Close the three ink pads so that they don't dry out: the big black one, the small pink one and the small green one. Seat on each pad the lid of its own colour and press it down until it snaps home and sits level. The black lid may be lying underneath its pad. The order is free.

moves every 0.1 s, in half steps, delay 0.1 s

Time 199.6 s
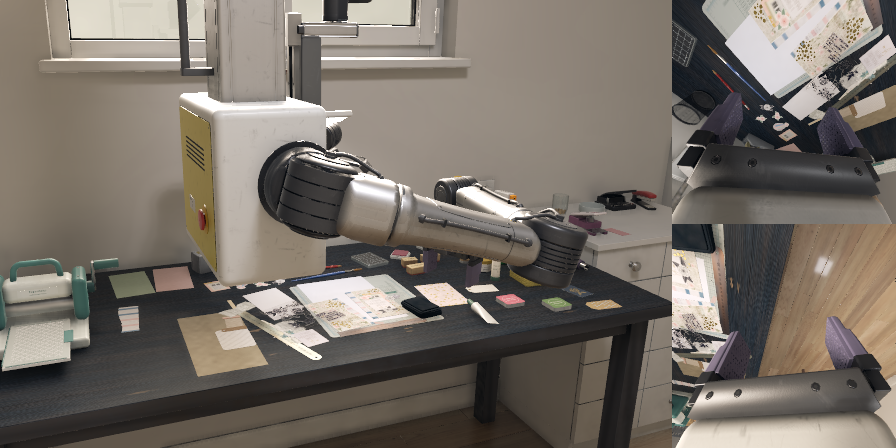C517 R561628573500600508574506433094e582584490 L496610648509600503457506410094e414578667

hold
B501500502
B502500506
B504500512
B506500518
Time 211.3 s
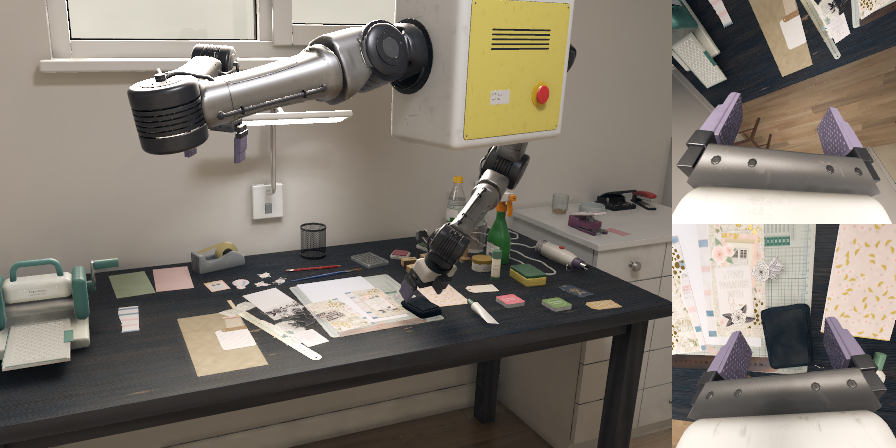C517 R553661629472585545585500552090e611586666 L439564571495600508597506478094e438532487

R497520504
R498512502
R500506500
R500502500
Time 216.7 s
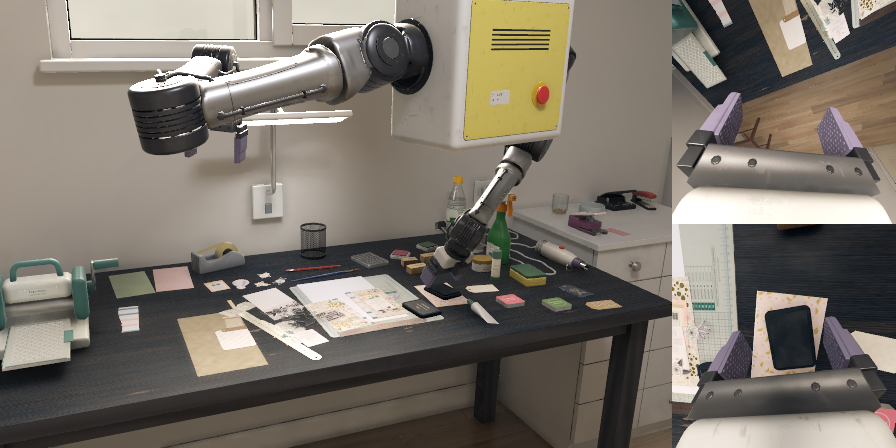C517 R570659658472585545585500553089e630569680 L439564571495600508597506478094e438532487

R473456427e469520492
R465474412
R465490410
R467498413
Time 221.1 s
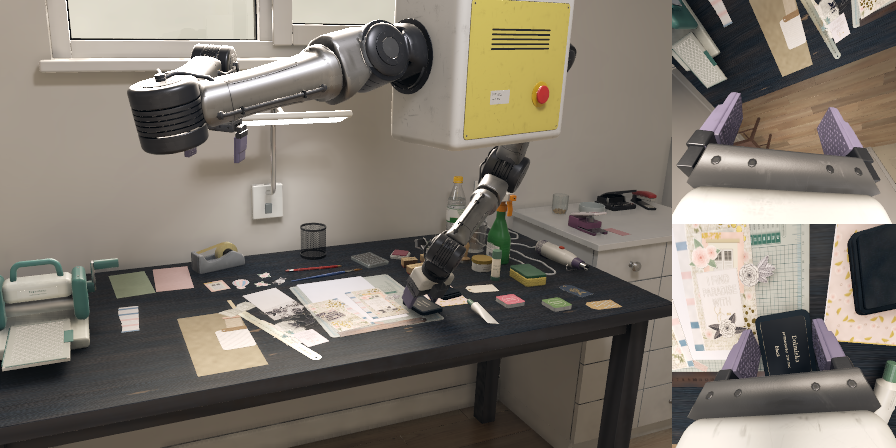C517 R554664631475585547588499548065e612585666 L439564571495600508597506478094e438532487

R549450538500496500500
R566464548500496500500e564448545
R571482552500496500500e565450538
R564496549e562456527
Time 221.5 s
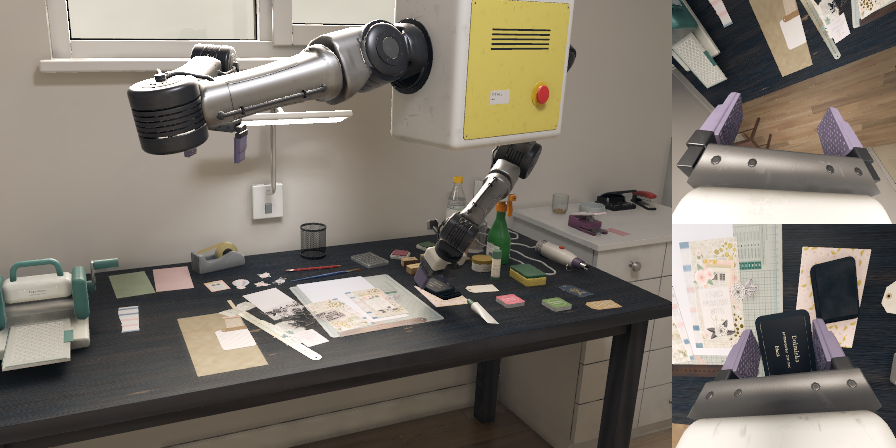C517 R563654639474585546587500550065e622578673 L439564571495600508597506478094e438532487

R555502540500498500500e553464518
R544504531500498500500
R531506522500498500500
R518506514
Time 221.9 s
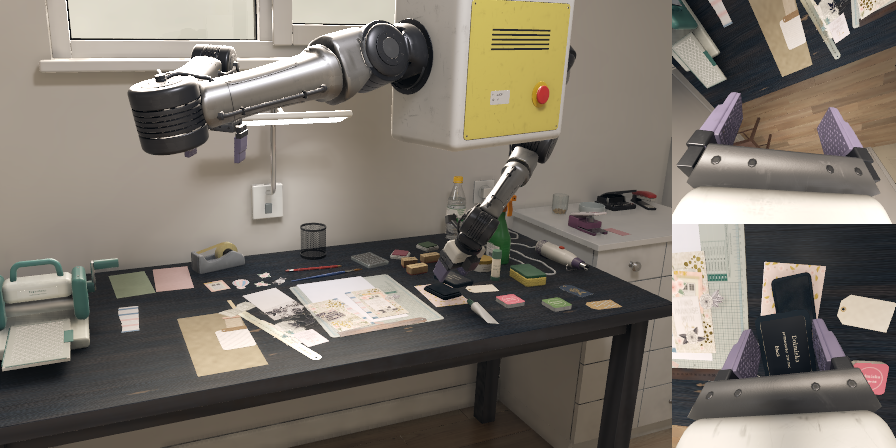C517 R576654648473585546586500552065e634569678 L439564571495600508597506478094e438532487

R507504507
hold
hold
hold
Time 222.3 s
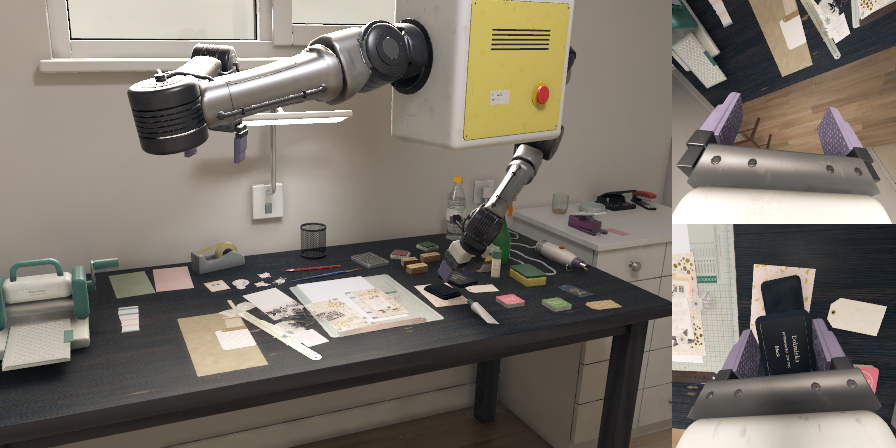C517 R578655650473585546585500552065e635569678 L439564571495600508597506478094e438532487

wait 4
R493506511
R485512524
R478516535
R478520537
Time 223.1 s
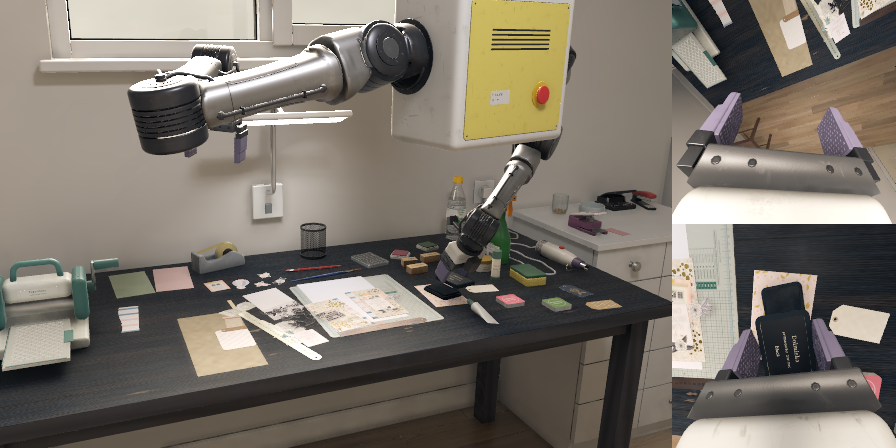C517 R575657654472585546585500552065e634568679 L439564571495600508597506478094e438532487

R480522535500498500500
R482520530
R487522524
R490524515
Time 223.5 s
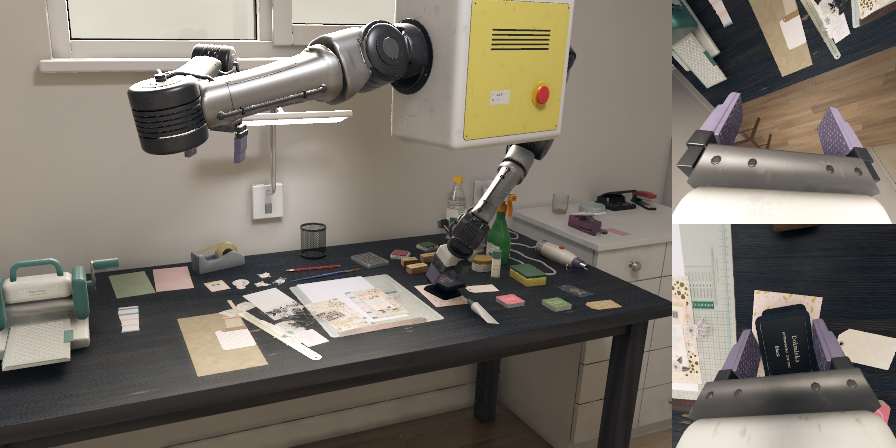C517 R571661660472585545585500553065e631568680 L439564571495600508597506478094e438532487

R495522507
R500518502
R502514500
R500510498
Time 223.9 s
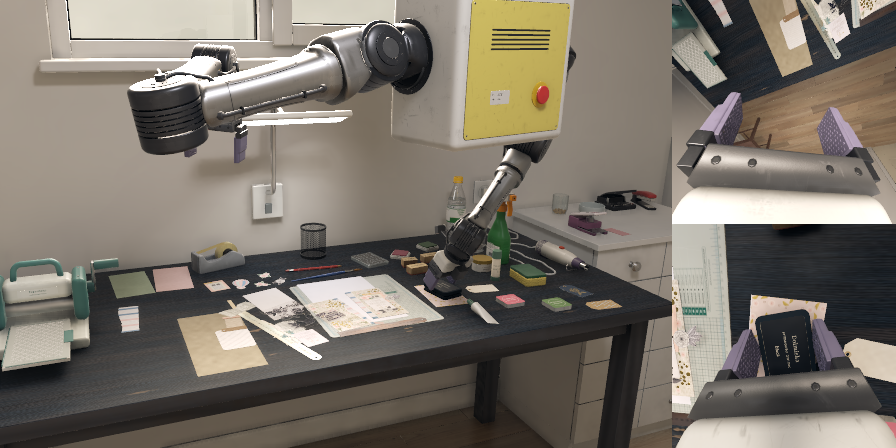C517 R571666662472585546585500553065e629570679 L439564571495600508597506478094e438532487

R500506498
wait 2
R500508500
R500512500
R500516498
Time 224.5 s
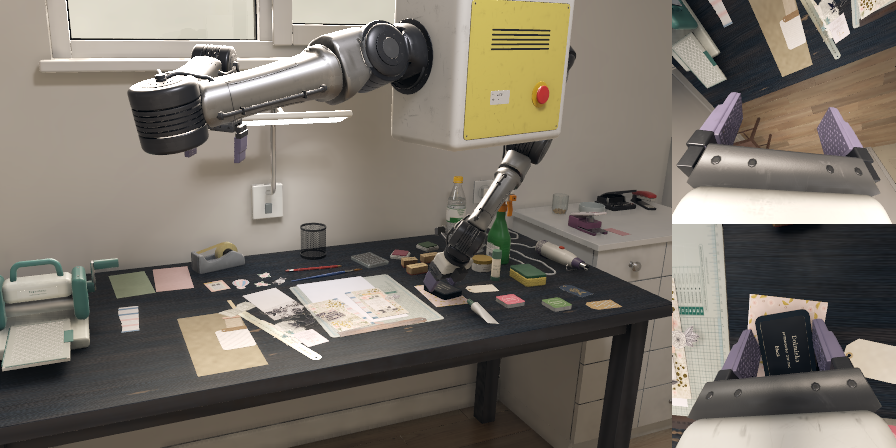C517 R571667662472584546585500553065e629571678 L439564571495600508597506478094e438532487

R500518498
R500520498
Re492504499
R512514503
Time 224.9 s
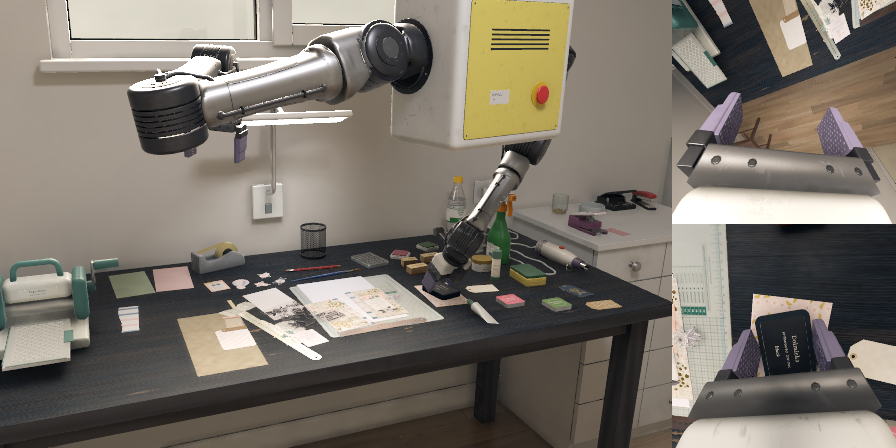C517 R569667661472584546585500553065e628572678 L438564571495600508597507478094e438532487

R512510503
R510506501
R508502501
hold
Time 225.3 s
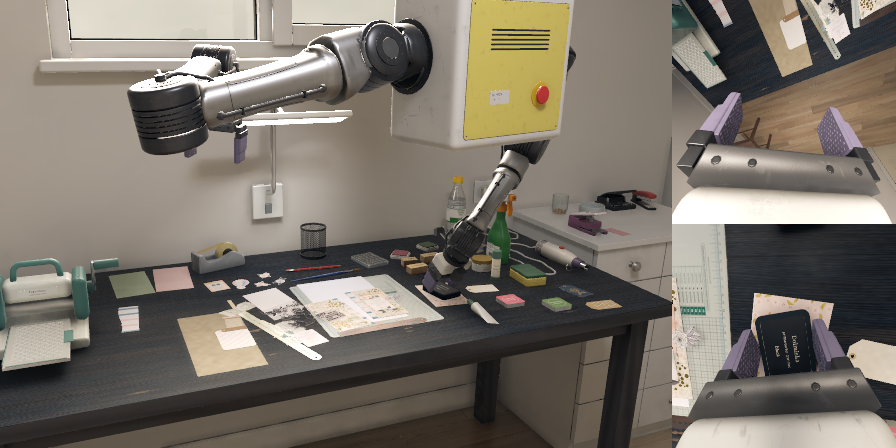C517 R570667661472584546585500553065e628571678 L439564571495600508597506478094e438532487

hold
hold
R502502500500500500525
hold
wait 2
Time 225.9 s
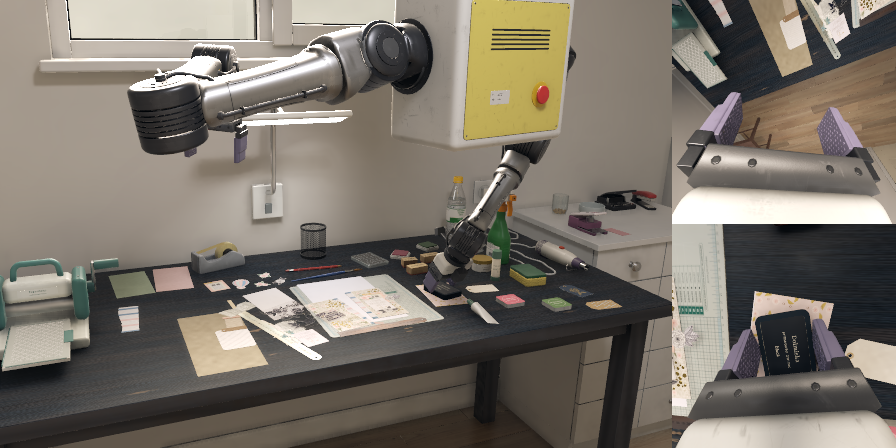C517 R570667662472584546585500553065e628571678 L439564571495600508597506478094e438532487

hold
R500500500
hold
hold
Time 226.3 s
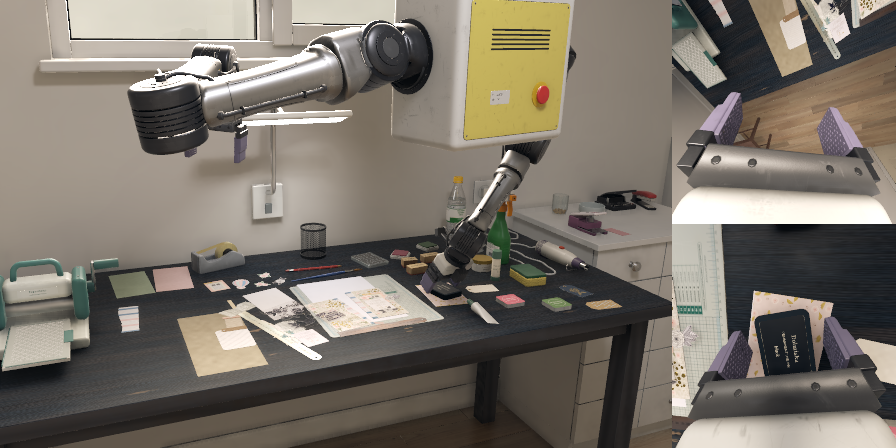C517 R571667662472584546585500553090e628571678 L439564571495600508597506478094e438532487

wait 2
R502488500500502500488
R506472497
R517452492500504500500
R532438484500506500500
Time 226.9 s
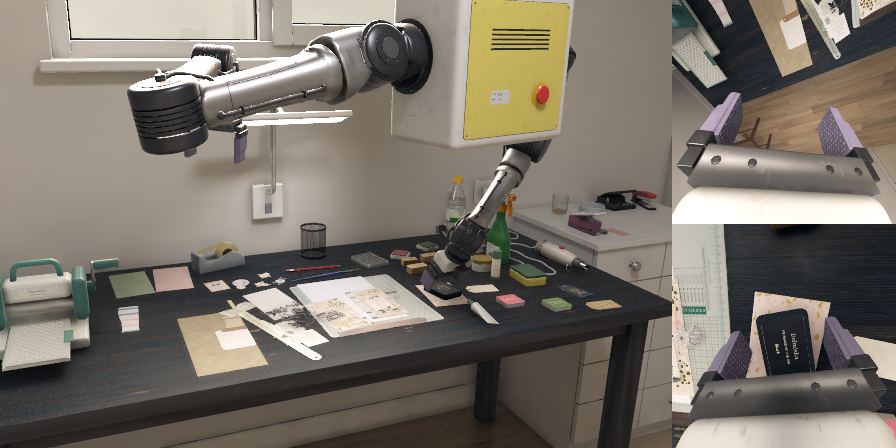C517 R572663661472584546586500552085e631568680 L439564571495600508597506478094e438532487

R553442473502506502500
R570454463502508502500
R581470456500510500500e557486487
R587486453500510500500e565494474
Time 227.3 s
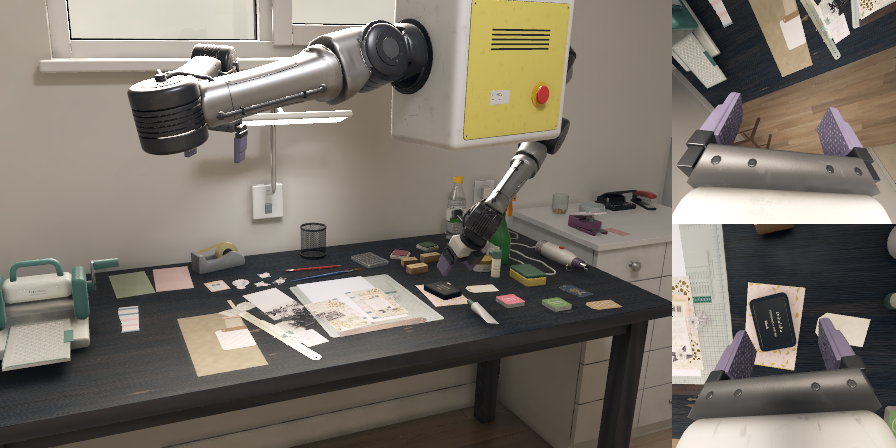C517 R584651655475584548588500547078e644563678 L439564571495600508597506478094e438532487

R589496455502508502500e572500461
R591502453502508500500
R583506456502508500500
R574508463502508502500
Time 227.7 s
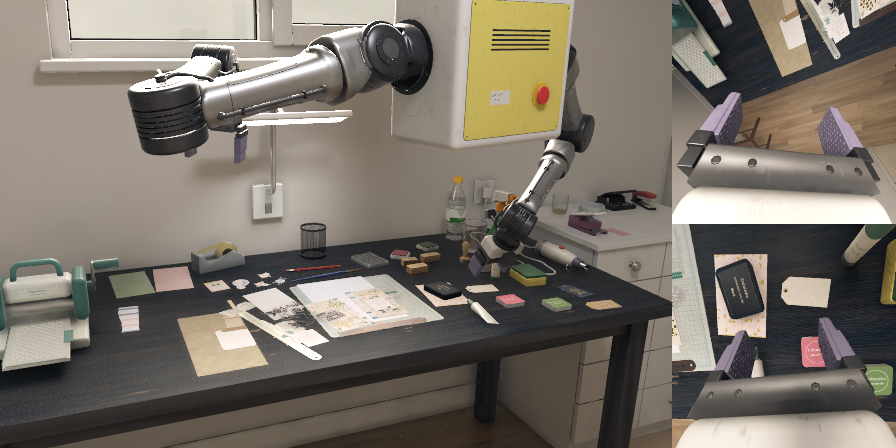C517 R601650646477584550591500542078e655563672 L439564571495600508597506478094e438533487

R563512468500506502500e535500472
R549514474500506500500e531504470
R532514482e519506477
R517512490
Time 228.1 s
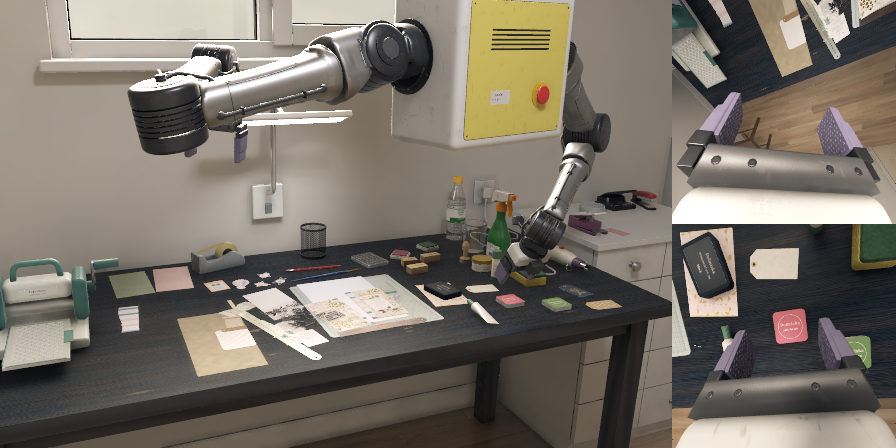C517 R615653639479583552593500537078e662563666 L439564571495600508597506478094e438532487

R508506497
hold
hold
hold
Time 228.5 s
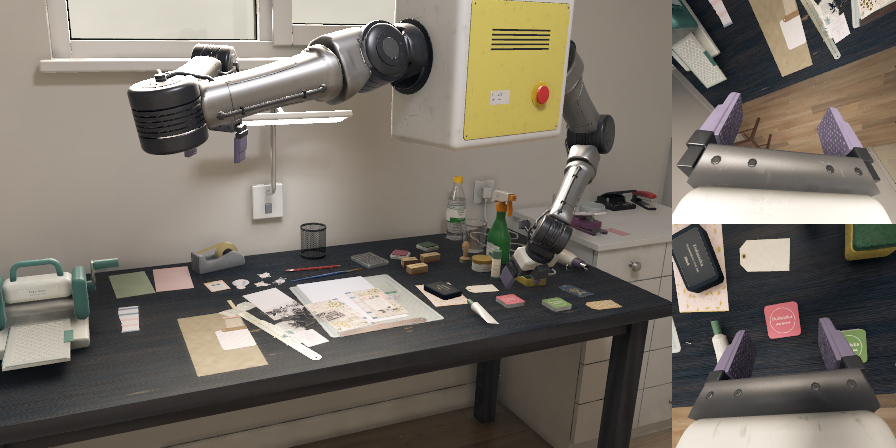C517 R618654637480583552593500536078e664564665 L439564571495600508597506478094e438532487

R495508507
R492518513
R487528522
R485536526
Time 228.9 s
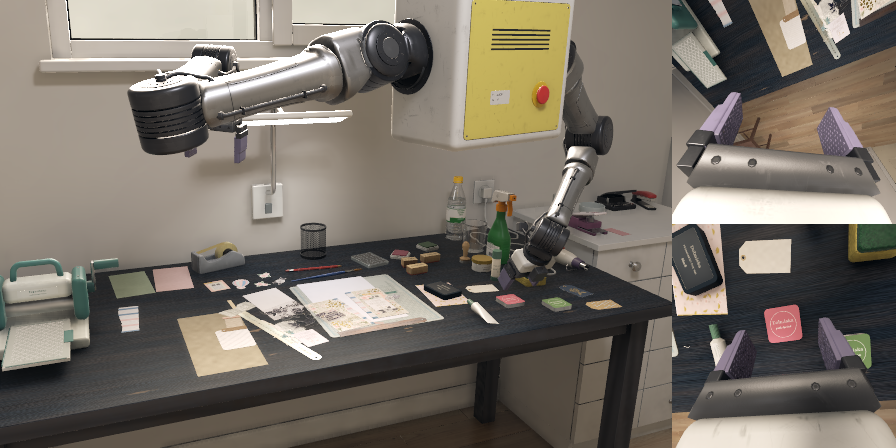C517 R616658640480583552593500536078e662565665 L439564571495600508597506478094e438532487

R487536524
R488534518
R492528513
R495524509
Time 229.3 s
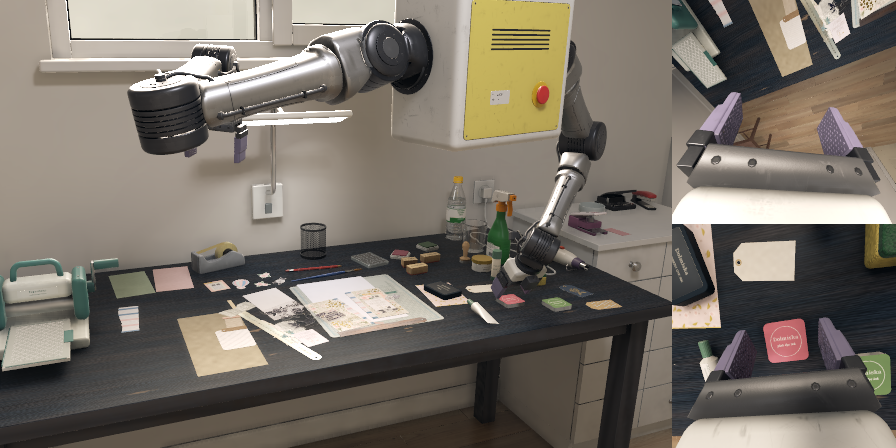C517 R614665644480583552593500536078e659568665 L439564571495600508597506478094e438532487

R498518504
R500512502
hold
hold
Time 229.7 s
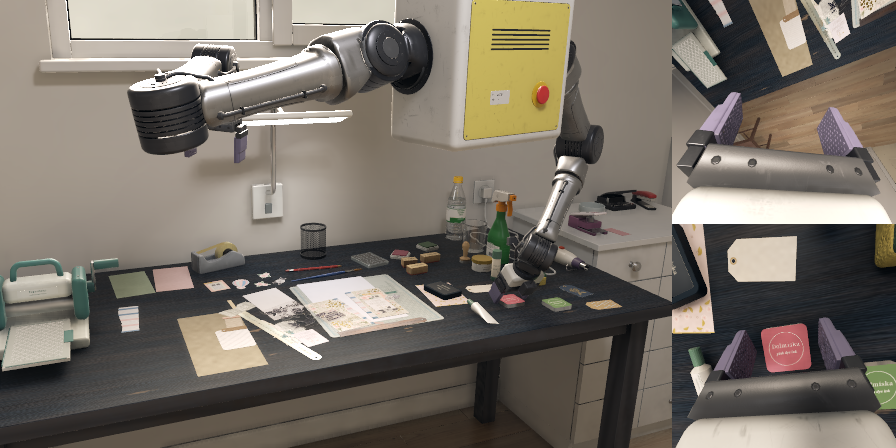C517 R613668645480583552593500536078e657570665 L439564571495600508597506478094e438532487

hold
R500500500500502500460
R500500500500502500460
R500500500500500500460
hold
R500500500500500500460
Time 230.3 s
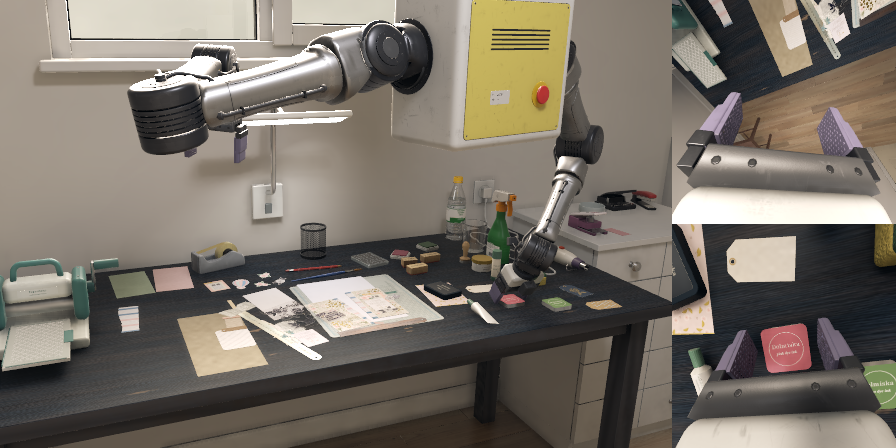C517 R613668645480583552593500536071e657570665 L439564571495600508597506478094e438532487

R500500500500500500460
R500500500500500500490
R500500500500500500490
R500500500500500500490
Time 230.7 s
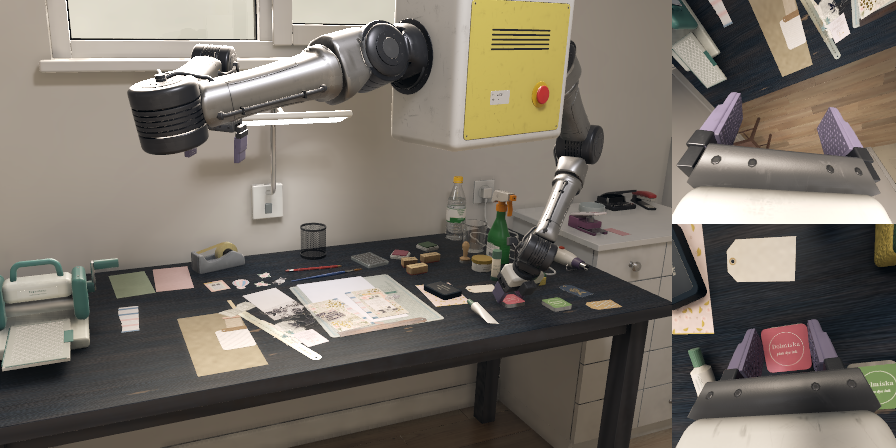C517 R613668645480583552593500536055e657570665 L439564571495600508597506478094e438532487

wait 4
R498486502
R495468505500502500500
R492446513500506500500
R487430522502512500500e515462520
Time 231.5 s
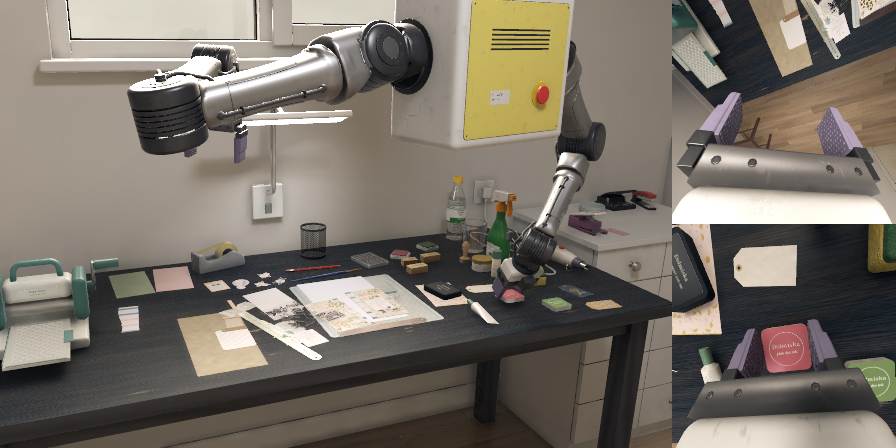C517 R612663646481583552594500535055e658568666 L439564571495600508597506478094e438532487

R474424535502516500500e509460525
R462426549500516500500
R451440562500516500500
R444458571500516500500
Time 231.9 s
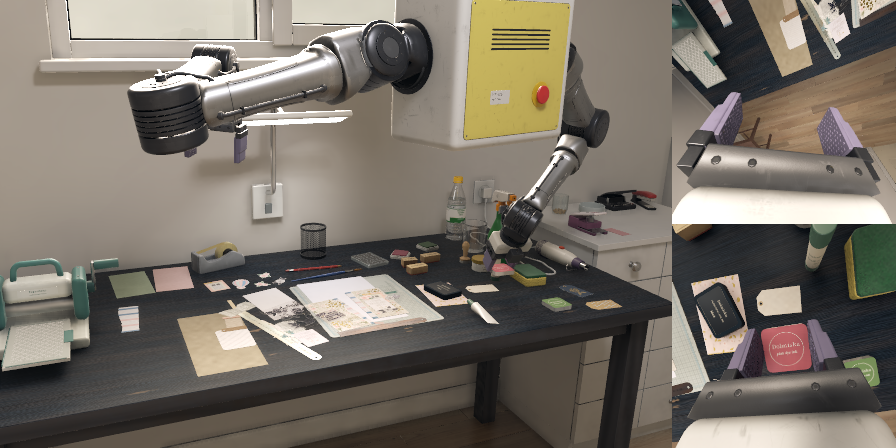C517 R605646656488583554597500522055e661558672 L439564571495600508597506478094e438532487

R439474576500518500500
R437486578502518500500
R437494578502516502500e455502528
R435498578500516502500e449502528
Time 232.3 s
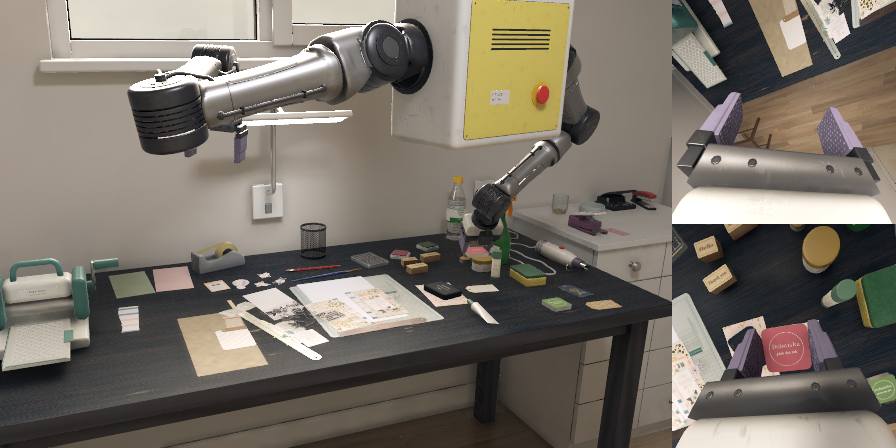C517 R593642671494583556599500511055e656557676 L439564571495600508597506478094e438532487

R435498580500516500500
R437500580500518500500
R437502578500518500500
R437502578500516500500
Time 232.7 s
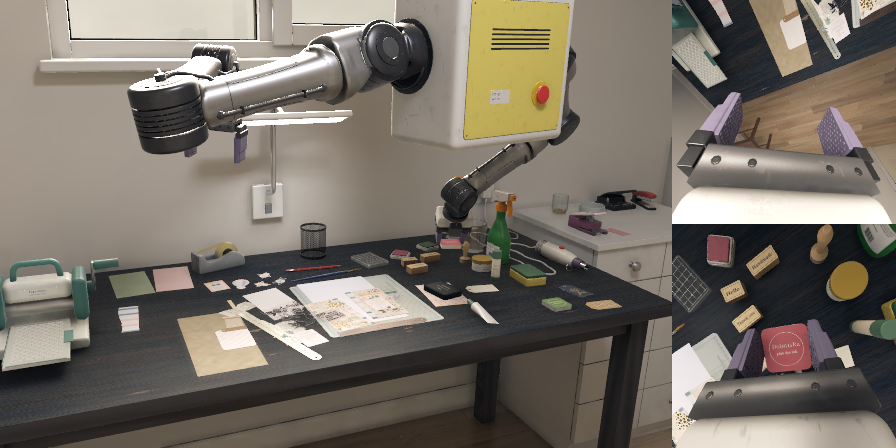C517 R577643691502583556600500496055e642559682 L439564571495600508597506478094e438532487

R437506578500516500500
R439510578500516500500
R439516576500516500500e427512513
R439522576500516500500e420514508
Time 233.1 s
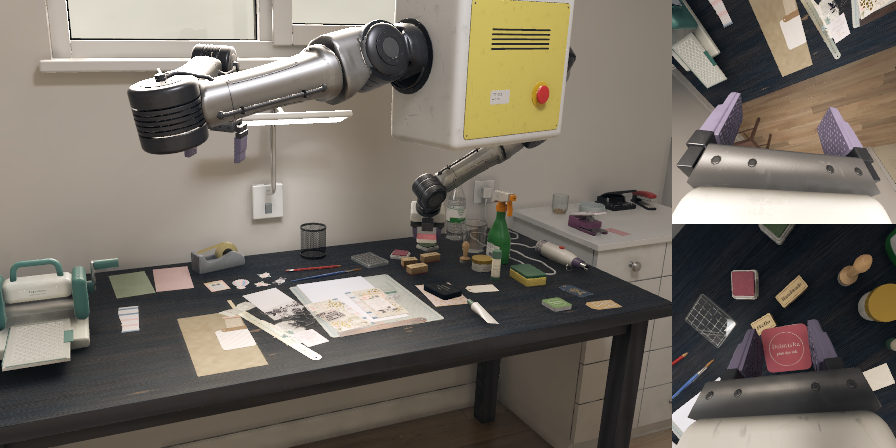C517 R564645708509583555599500484055e627561685 L439564571495600508597506478094e438532487

R444528569500516500500e421520499
R451532560500516500500e425522493
R462532549502512500500
R470530538502508502500
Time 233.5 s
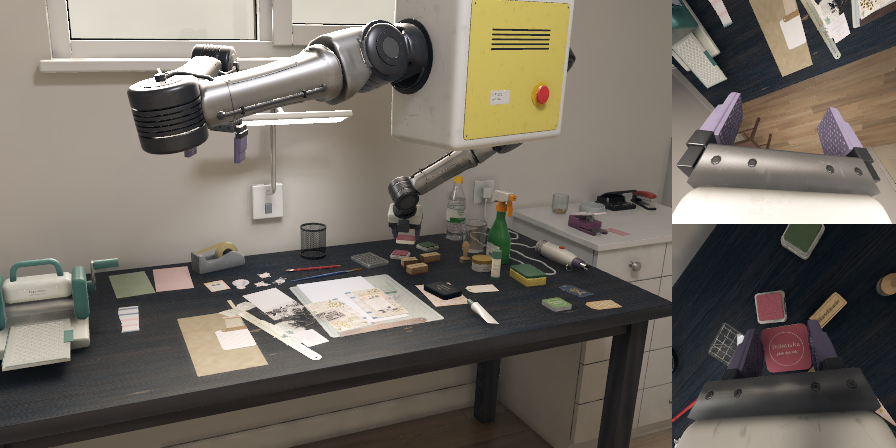C517 R552652722516583554596499473055e611566684 L439564571495600508597507478094e438532487

R479524525500506502500
R488516516500504500500
R495506507
R500502502
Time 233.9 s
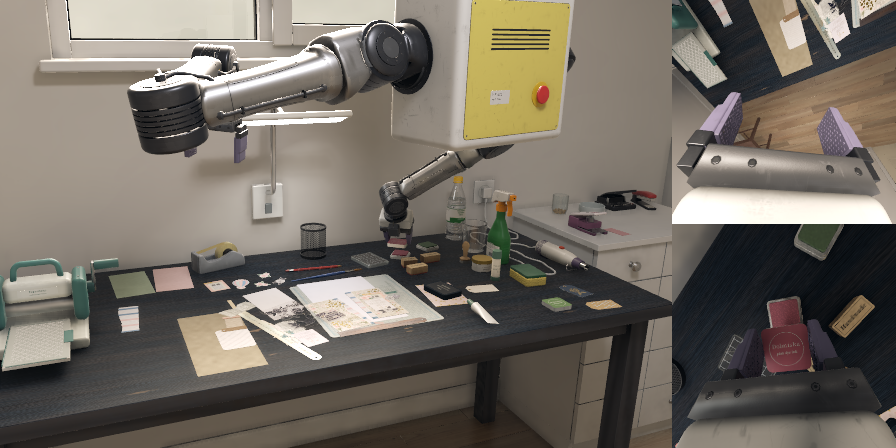C517 R549655726517583553595500469055e604568682 L439564571495600508597507478094e438532487

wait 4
R500500500
hold
hold
R503506510
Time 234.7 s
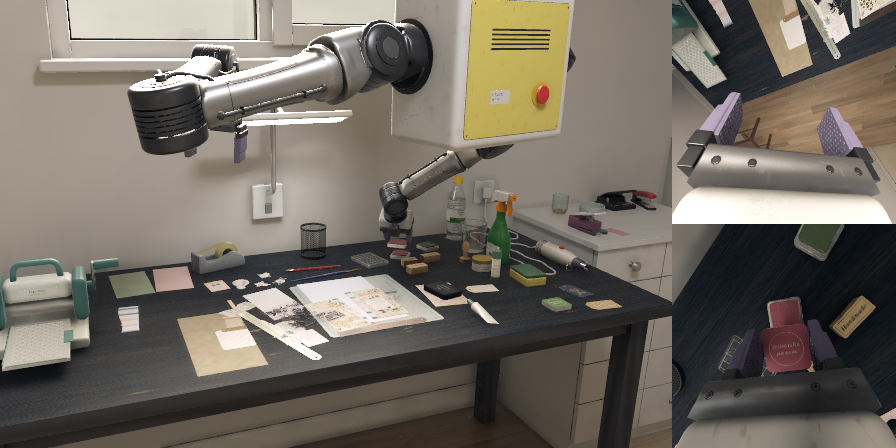C517 R549655726517583553595500470055e604568682 L439564571495600508597506478094e438532487

R507512521
R510518529
R510520533
R510520531
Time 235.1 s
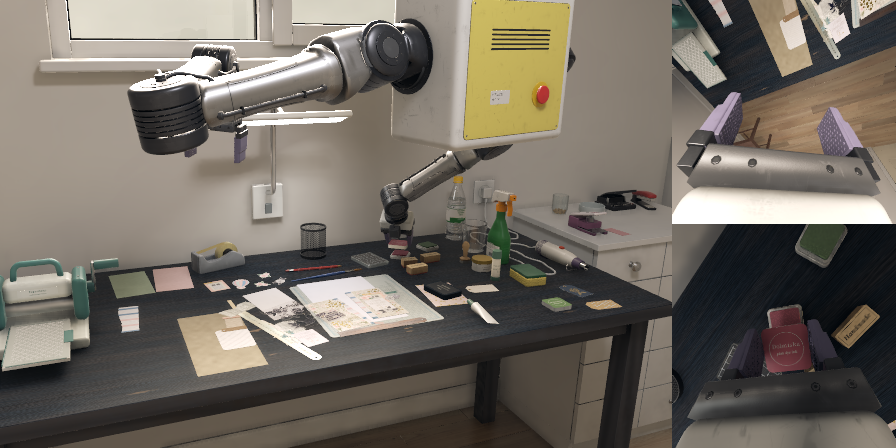C517 R551658731517583553595500469055e601570681 L439564571495600508597506478094e438532487

R509520525
R506522515
R503522510
R500520504
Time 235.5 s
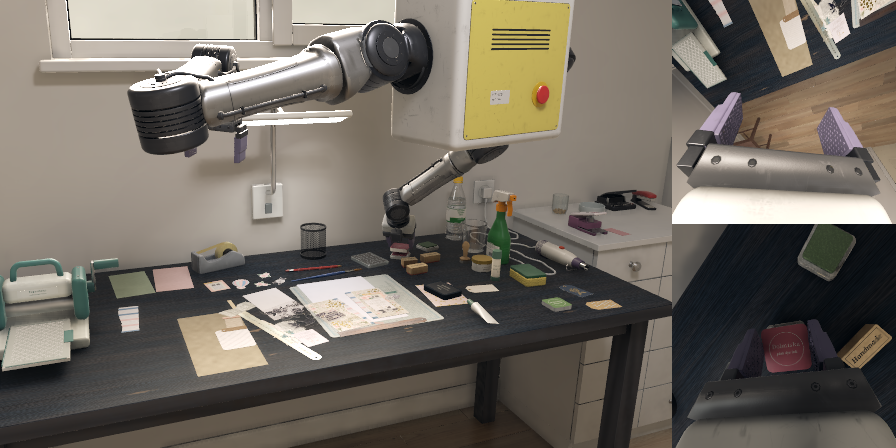C517 R553663735517583553595500469055e598571679 L439564571495600508597506478094e438532487

R500516500
R500512500
R500508500
hold
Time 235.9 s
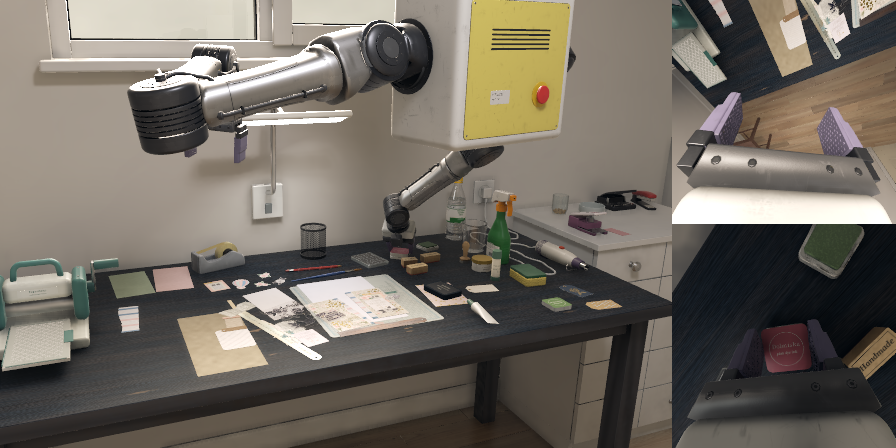C517 R552666736517583553595500470055e595573677 L439564571495600508597506478094e438532487

hold
hold
R502508500
R502512500
R502516500
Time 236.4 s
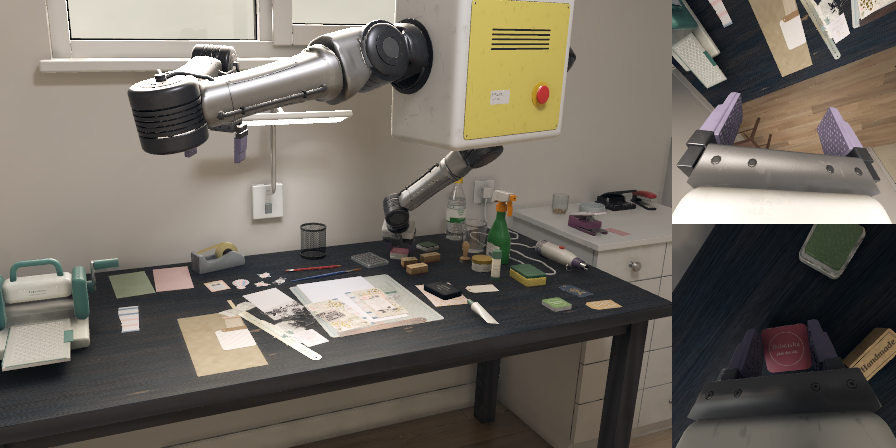C517 R552666736517583553595500470055e595573677 L439564571495600508597506478094e438532487

R502518498
R502520498
hold
R502516496
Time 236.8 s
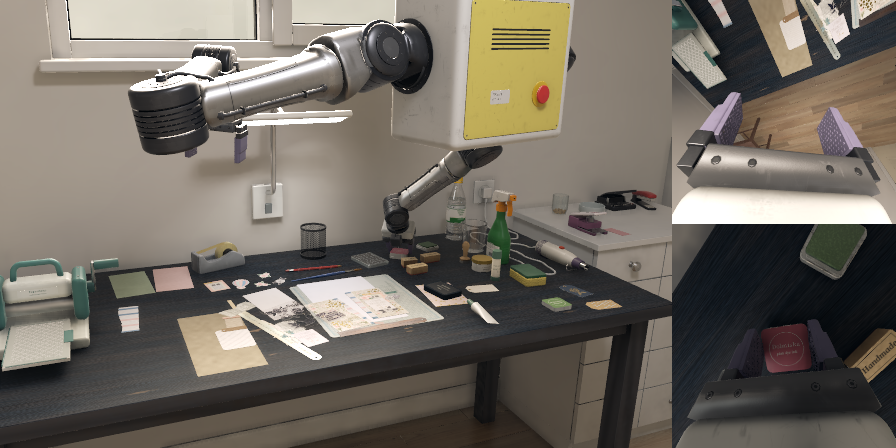C517 R552667736517583553595500469055e594574676 L439564571495600508597506478094e438532487

R502512496
R502508496
R502504496
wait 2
R502502498
hold
